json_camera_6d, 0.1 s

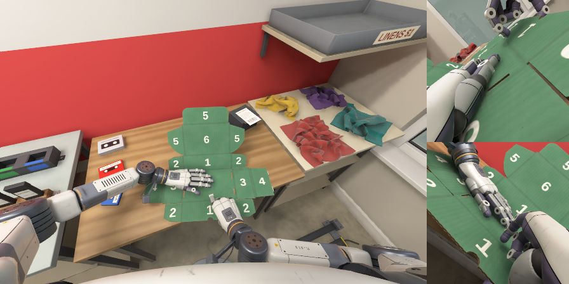R 11 257 616, -16 34 93, -40 -88 25, 38, tips 15 10 113, 15 83 114, 6 44 74, -10 40 66, -21 39 59. L -89 213 729, 46 57 68, -89 29 35, 30, tips 57 -103 74, 27 -143 97, 5 -153 102, -17 -144 98, -40 -123 85. Base. Camera 1379, 0 -65 -76
{"right": {"position": [0.011, 0.257, 0.616], "rotation": [-0.902, 0.328, -0.281, -0.399, -0.881, 0.253], "gripper": 0.038, "thumb": [0.015, 0.010, 0.113], "index": [0.015, 0.083, 0.114], "middle": [0.006, 0.044, 0.074], "ring": [-0.010, 0.040, 0.066], "little": [-0.021, 0.039, 0.059]}, "left": {"position": [-0.089, 0.213, 0.729], "rotation": [-0.005, 0.767, -0.642, -0.890, 0.289, 0.353], "gripper": 0.030, "thumb": [0.057, -0.103, 0.074], "index": [0.027, -0.143, 0.097], "middle": [0.005, -0.153, 0.102], "ring": [-0.017, -0.144, 0.098], "little": [-0.040, -0.123, 0.085]}, "base": [0.000, 0.000, 0.000]}

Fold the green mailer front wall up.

{"right": {"position": [0.011, 0.234, 0.608], "rotation": [-0.901, 0.330, -0.281, -0.401, -0.880, 0.254], "gripper": 0.038, "thumb": [0.015, 0.011, 0.113], "index": [0.014, 0.083, 0.114], "middle": [0.006, 0.044, 0.074], "ring": [-0.010, 0.040, 0.066], "little": [-0.021, 0.039, 0.058]}, "left": {"position": [-0.091, 0.219, 0.735], "rotation": [-0.007, 0.764, -0.646, -0.906, 0.269, 0.328], "gripper": 0.025, "thumb": [0.055, -0.104, 0.075], "index": [0.027, -0.139, 0.101], "middle": [0.004, -0.148, 0.106], "ring": [-0.017, -0.143, 0.100], "little": [-0.039, -0.123, 0.085]}, "base": [0.000, 0.000, 0.000]}
